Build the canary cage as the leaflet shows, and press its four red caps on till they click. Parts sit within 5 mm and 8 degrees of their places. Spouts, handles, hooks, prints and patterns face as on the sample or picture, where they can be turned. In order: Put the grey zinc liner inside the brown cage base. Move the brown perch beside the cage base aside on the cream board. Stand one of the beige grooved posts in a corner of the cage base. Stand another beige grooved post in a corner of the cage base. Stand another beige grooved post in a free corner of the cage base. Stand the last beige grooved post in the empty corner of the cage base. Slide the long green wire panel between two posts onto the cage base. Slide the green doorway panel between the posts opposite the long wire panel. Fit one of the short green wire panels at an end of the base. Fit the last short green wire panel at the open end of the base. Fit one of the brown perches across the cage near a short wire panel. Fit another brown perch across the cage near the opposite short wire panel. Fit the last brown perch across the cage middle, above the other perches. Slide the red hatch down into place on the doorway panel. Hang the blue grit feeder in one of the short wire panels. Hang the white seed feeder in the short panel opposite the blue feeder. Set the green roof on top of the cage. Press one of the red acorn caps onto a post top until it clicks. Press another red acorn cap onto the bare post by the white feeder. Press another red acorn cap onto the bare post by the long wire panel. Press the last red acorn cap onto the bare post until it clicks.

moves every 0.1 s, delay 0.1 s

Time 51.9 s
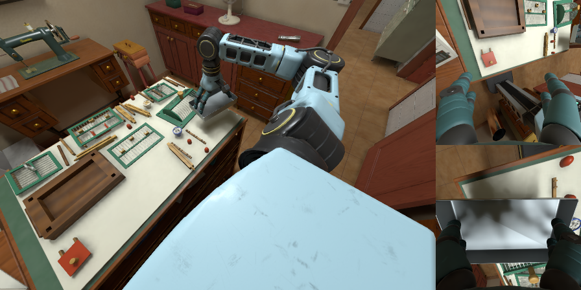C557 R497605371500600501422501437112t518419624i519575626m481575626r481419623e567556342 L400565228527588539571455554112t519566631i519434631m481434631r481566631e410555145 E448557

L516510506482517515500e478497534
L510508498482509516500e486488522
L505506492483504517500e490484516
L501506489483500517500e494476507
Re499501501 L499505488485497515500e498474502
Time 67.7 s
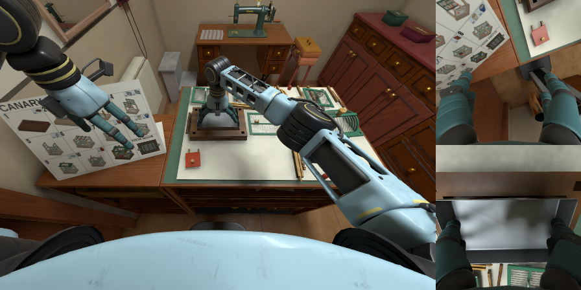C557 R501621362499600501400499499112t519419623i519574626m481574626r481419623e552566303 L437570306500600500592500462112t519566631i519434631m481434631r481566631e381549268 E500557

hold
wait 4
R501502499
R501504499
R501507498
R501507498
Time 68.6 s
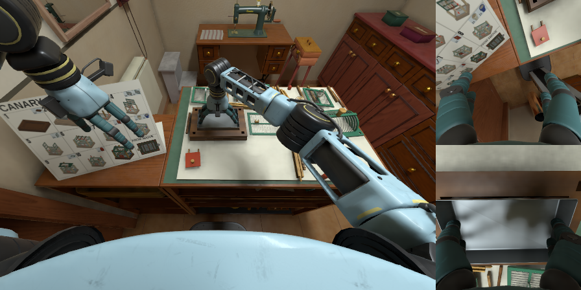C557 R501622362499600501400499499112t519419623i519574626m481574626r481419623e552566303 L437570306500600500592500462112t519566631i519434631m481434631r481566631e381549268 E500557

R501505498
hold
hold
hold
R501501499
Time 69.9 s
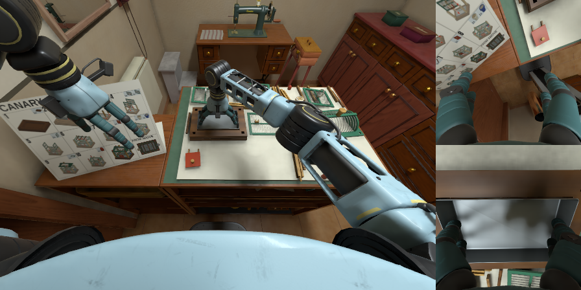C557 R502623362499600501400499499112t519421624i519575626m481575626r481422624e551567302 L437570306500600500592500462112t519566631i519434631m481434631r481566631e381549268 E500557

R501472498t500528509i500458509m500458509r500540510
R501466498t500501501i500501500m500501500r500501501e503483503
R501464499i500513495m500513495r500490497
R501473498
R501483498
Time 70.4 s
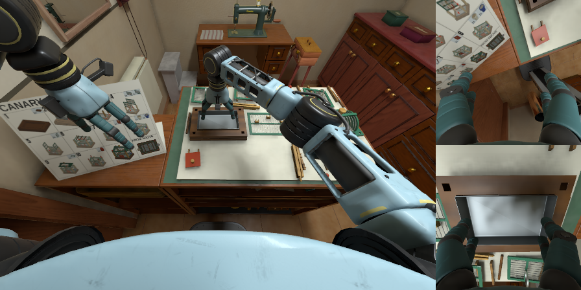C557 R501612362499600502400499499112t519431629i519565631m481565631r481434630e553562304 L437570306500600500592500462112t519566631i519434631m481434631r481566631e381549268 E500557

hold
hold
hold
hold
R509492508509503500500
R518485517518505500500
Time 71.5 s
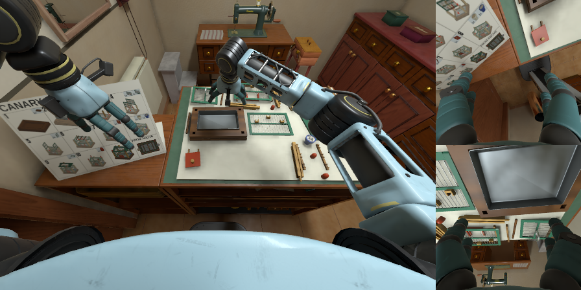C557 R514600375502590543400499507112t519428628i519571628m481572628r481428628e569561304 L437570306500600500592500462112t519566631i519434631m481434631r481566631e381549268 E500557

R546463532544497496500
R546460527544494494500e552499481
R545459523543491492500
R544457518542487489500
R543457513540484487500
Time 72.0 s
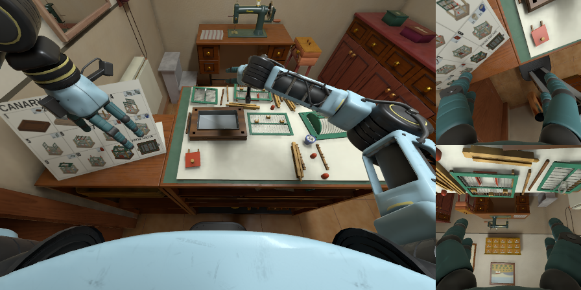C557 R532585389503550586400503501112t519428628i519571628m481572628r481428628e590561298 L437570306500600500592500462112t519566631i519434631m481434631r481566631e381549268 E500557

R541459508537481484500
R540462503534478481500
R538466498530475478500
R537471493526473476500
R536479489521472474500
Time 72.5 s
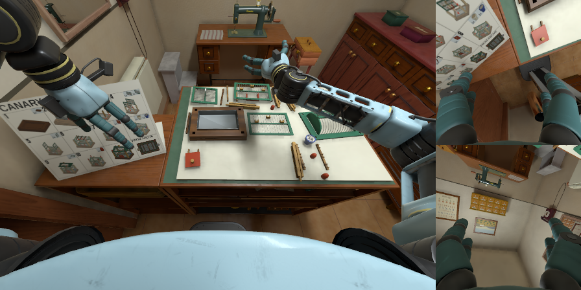C557 R546568392482507598407530481112t519428628i519571628m481572628r481428628e608561285 L437570306500600500592500462112t519566631i519434631m481434631r481566631e381549268 E500557

R536486486516472473500
R537494484510472472500
R539500481504472470500
R541506479499473470500
R544510476494474470500
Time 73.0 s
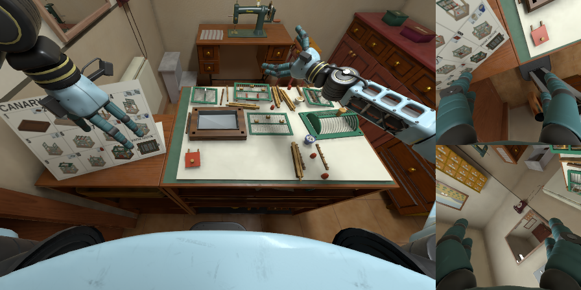C557 R559564386447504585437565458112t519428628i519572628m481572628r481428628e620559271 L437570306500600500592500462112t519566631i519434631m481434631r481566631e381549268 E500557

R547515474489476470500
R550518471484478470500
R555521469479480471500
R559522465474482472500
R563522462470485473500
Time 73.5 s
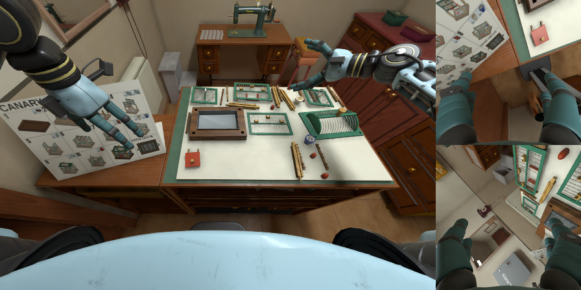C557 R577572375432542560483571432112t519428628i519572628m481572628r481428628e623552265 L437570306500600500592500462112t519566631i519434631m481434631r481566631e381549268 E500557

R565521458466488474500
R565519455464490476500
R563516454462492478500
R555511457465495481500
R545507463470497485500
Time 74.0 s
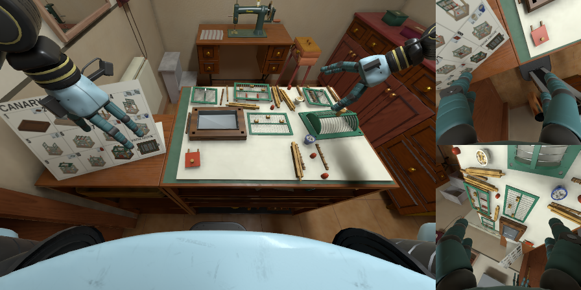C557 R603581358446581521514534407112t519428628i519572628m481572628r481428628e621547270 L437570306500600500592500462112t519566631i519434631m481434631r481566631e380549268 E500557

R529503474479499490500
R515500485488499495500
hold
hold
hold
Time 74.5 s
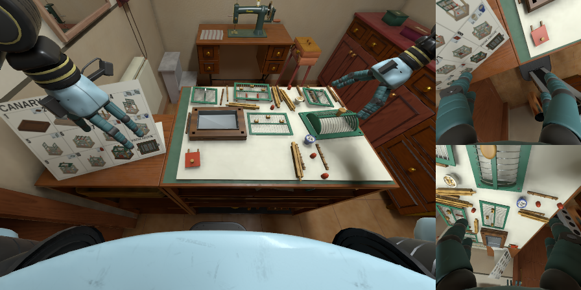C557 R613583349455589500518510402112t519428628i519572628m481572628r481428628e617544275 L437570306500600500592500462112t519566631i519434631m481434631r481566631e381549268 E500557

hold
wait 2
R498499499
R497499499
hold
R498500499
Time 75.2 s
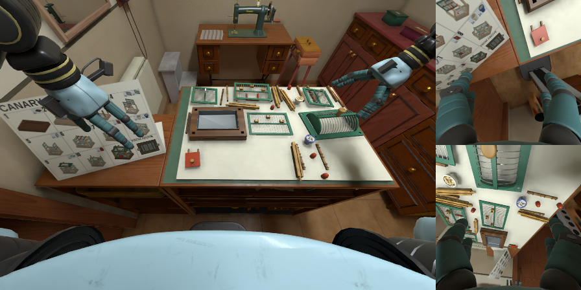C557 R613583349455589500518509402112t519428628i519572628m481572628r481428628e617544275 L437570306500600500592500462112t519566631i519434631m481434631r481566631e380549268 E500557

hold
hold
hold
hold
B500493500
B500479500
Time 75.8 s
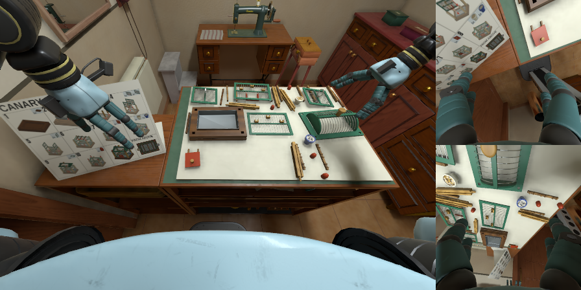C557 R612583349455589500518509402112t519428628i519572628m481572628r481428628e617544275 L437570306500600500592500462112t519566631i519434631m481434631r481566631e381549268 E500557

B501464500
B501454500
B501450500
B500452500
B500460500
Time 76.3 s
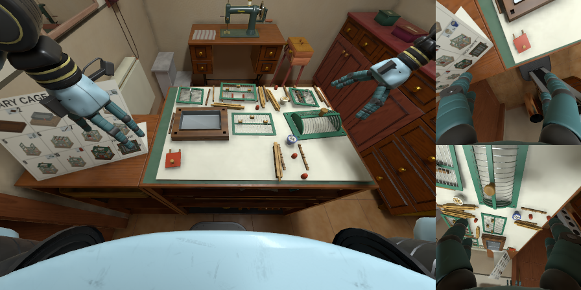C557 R612584349455589500518509402112t519428628i519572628m481572628r481428628e613544275 L437570306500600500592500462112t519566631i519434631m481434631r481566631e377549268 E500557

B500473500
B500488500
hold
hold
hold
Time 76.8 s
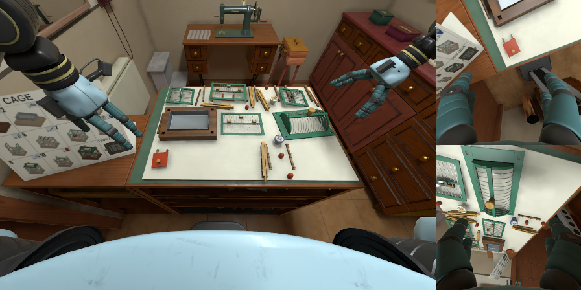C557 R611583349455589500518509402112t519428628i519572628m481572628r481428628e617544275 L436570306500600500592500462112t519566631i519434631m481434631r481566631e380549267 E500557

hold
hold
hold
hold
hold
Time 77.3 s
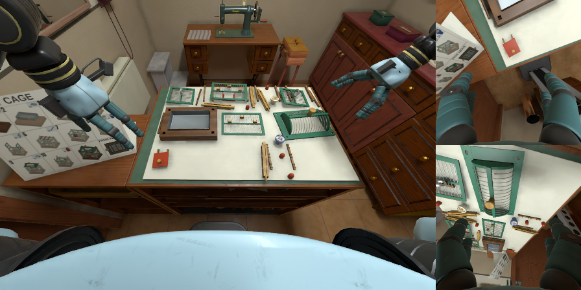C557 R612583349455589500518509402112t519428628i519572628m481572628r481428628e616544275 L437570306500600500592500462112t519566631i519434631m481434631r481566631e380549268 E500557

hold
hold
hold
Lt500501500i500499500m500499500r500501500
Lt500508496i500492496m500492496r500508496
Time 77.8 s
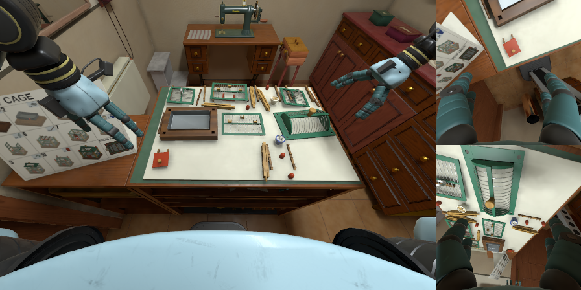C557 R612583349455589500518509402112t519428628i519572628m481572628r481428628e617544275 L437570306500600500592500462112t519566631i519434631m481434631r481566631e380549268 E500557

Lt500518490i500482490m500482490r500518490
Lt500524484i500476484m500476484r500524484
Lt500521485i500478484m500478484r500522484
Li500486489m500486489r500514489
hold
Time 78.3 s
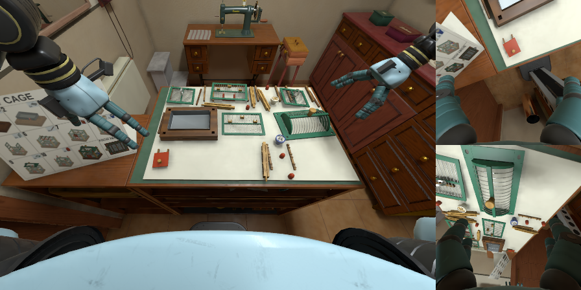C557 R612583349455589500518509402112t519428628i519572628m481572628r481428628e617544275 L437570306500600500592500462112t519592615i519410616m481410616r481590616e381549268 E500557

hold
hold
Le500497499
Le499489495
Le498482492
Le496478488
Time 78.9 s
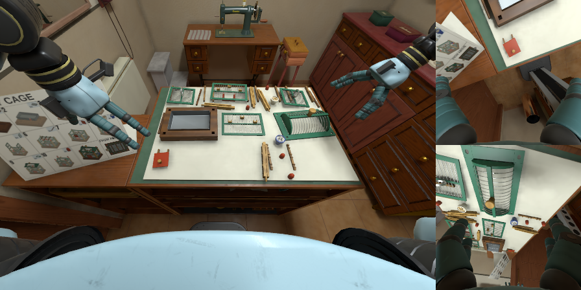C557 R612584349455589500518509402112t519428628i519572628m481572628r481428628e617544275 L437570306500600500592500462112t519594613i519407614m481407614r481593614e380549267 E500557

Le497478488
Le499477489
Le499480490
Le500480490
Le500479489
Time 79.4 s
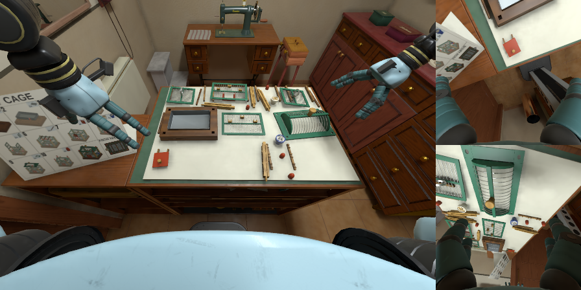C557 R612583349455589500518509402112t519428628i519572628m481572628r481428628e617544275 L437570306500600500592500462112t519594613i519407614m481407614r481593614e379539263 E500557

Le501480490
Le502478490
Le503477489
Le504475488
Le506473487
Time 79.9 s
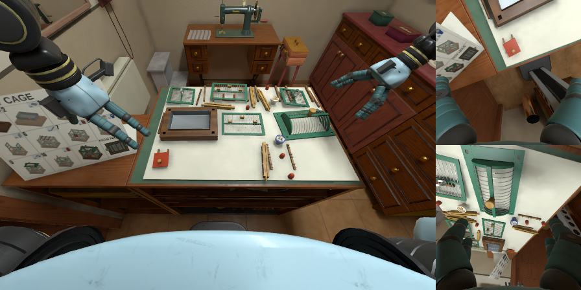C557 R612583349455589500518509402112t519428628i519572628m481572628r481428628e617544275 L437570306500600500592500462112t519594613i519407614m481407614r481593614e379531259 E500557

Le507472487
hold
hold
hold
hold
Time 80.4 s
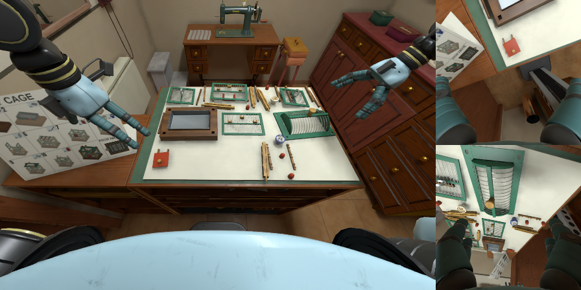C557 R612583349455589500518509402112t519428628i519572628m481572628r481428628e617544276 L437570306500600500592500462112t519594613i519407614m481407614r481593614e381523254 E500557

hold
hold
L505490499t500488508i500512508m500512508r500488508
L509483502500501500500t500487509i500513509m500513509r500487509e507490509
L511494518500504500500t500487509e510493522
L510512536500509500500t500495504i500510506m500510506r500490506e512501535
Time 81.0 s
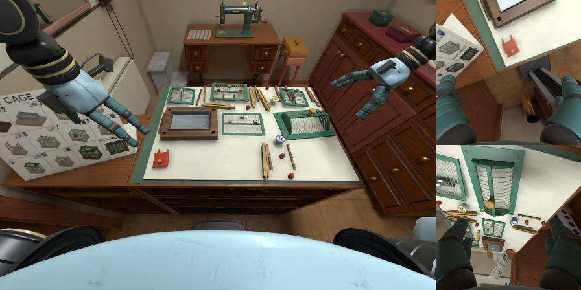C557 R612583349455589500518509402112t519428628i519572628m481572628r481428628e617544276 L439567307500600500592500461112t519584620i519416621m481416621r481584621e382521255 E500557

L504528550500518500500t500497501i500502500m500502500r500498500
L499536557500527500500t500499500i500501500m500501500r500499500
L494539557501534500500t500499500
L492539555501537500500
L490540554501537500500
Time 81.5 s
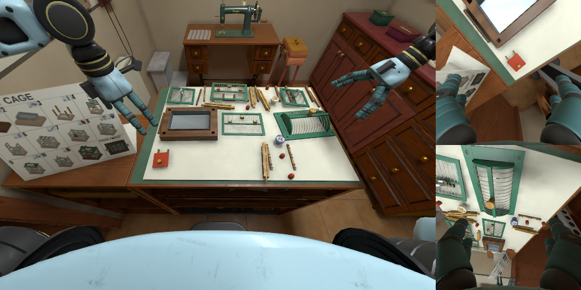C557 R612583349455589500518509402112t519428628i519572628m481572628r481428628e617544275 L440578326499600498577499436112t519580623i519421623m481421623r481579623e388522269 E500557

L488541554501537500500
L486543555501537500500e522513534
L486545555502537500500
L485549554502536500500
L485554552502535500500
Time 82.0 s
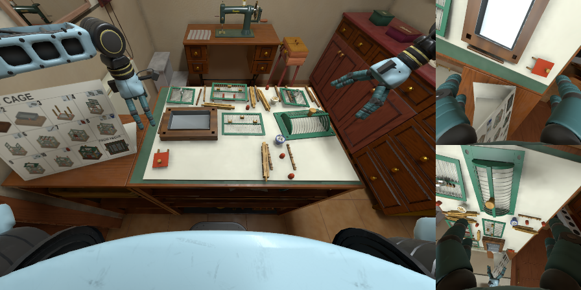C557 R612583349455589500518509402112t519428628i519572628m481572628r481428628e617544275 L436594348499600498536499407112t519580623i519421623m481421623r481579623e396527282 E500557

L486556545501530501500
L488555536501524501500
L491547524502516501500
L494536514502509500500
L496524506
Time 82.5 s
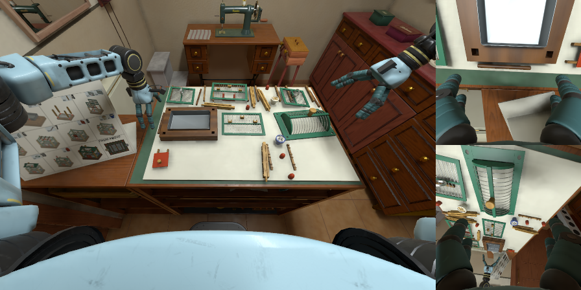C557 R612583349455589500518509402112t519428628i519572628m481572628r481428628e617544275 L431615364498600499502499400112t519580623i519421623m481421623r481579623e405538294 E500557

L497515503501502500500
L497509501e506503504
L498505500
hold
hold
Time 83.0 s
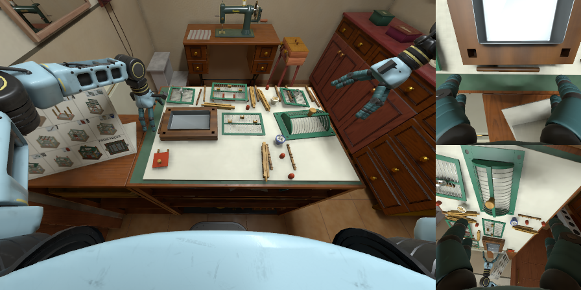C557 R612583349455589500518509402112t519428628i519572628m481572628r481428628e617544275 L431620365498600500500500400112t519580623i519421623m481421623r481579623e407542296 E500557

hold
hold
L499508499501500500500
L498517499
L498523499
L498524498
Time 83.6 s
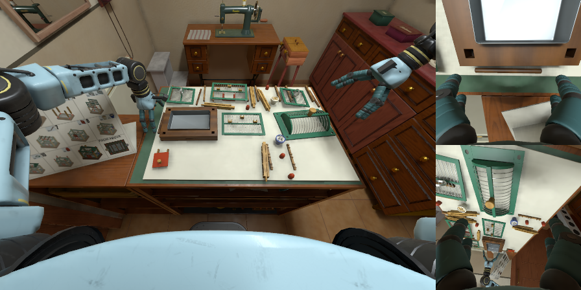C557 R612583349455589500518509402112t519428628i519572628m481572628r481428628e617544275 L430623365498600500500500400112t519580623i519421623m481421623r481579623e407543296 E500557

L499518499
L499512498
hold
hold
hold
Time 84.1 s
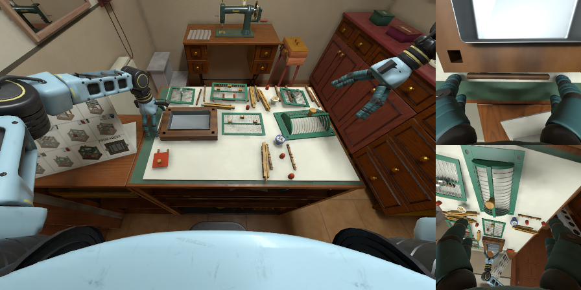C557 R612583349455589500518509402112t519428628i519572628m481572628r481428628e617544275 L430629365498600500500500400112t519580623i519421623m481421623r481579623e408546297 E500557

Lt500494504i500506504m500506504r500494504
Lt500488508i500512508m500512508r500488508
Lt500488507
Lt500489505i500512505m500512505r500488505
Lt500497501i500504501m500503501r500497501
Lt500495502i500509503m500506502r500494502
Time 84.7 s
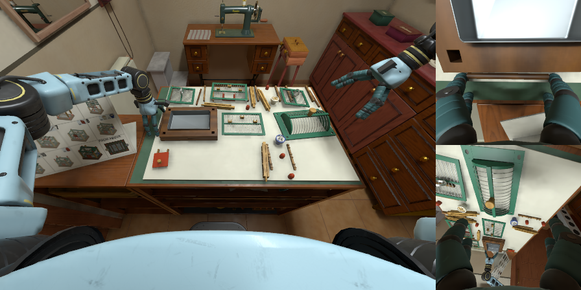C557 R612583349455589500518509402112t519428628i519572628m481572628r481428628e617544275 L430629365498600500500500400112t519570629i519428628m481432630r481568630e408546297 E500557

Lt500492503i500515505m500509503r500491503
hold
Lt500488504i500518506m500510503r500490503
Li500517506m500507502r500493502
hold
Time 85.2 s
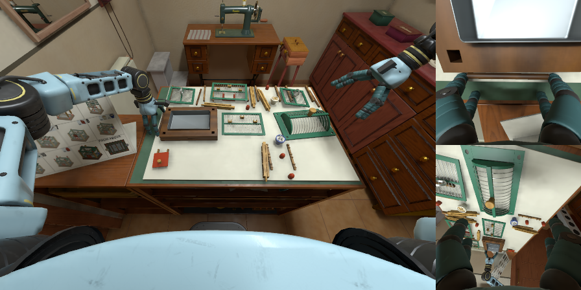C557 R612583349455589500518509402112t519428628i519572628m481572628r481428628e617544275 L430629365498600500500500400112t519570629i519429628m481442633r481558633e408546297 E500557

Lt500489504
hold
L500499500
L500494500500501500500
L500486500
L500477500
